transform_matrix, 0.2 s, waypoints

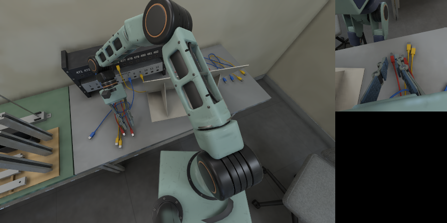R 244 330 817, -60 -32 -73, -47 88 0, 22. Base. Camera -15 136 1405, 49 1 -87, 3 -100 0
matrix: -0.649 -0.468 -0.600 0.244 -0.345 0.884 -0.316 0.330 0.678 0.003 -0.735 0.817; gripper: 0.022
base: 0.000 0.000 0.000

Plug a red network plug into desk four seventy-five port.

matrix: -0.641 -0.470 -0.607 0.238 -0.343 0.883 -0.321 0.328 0.687 0.002 -0.727 0.792
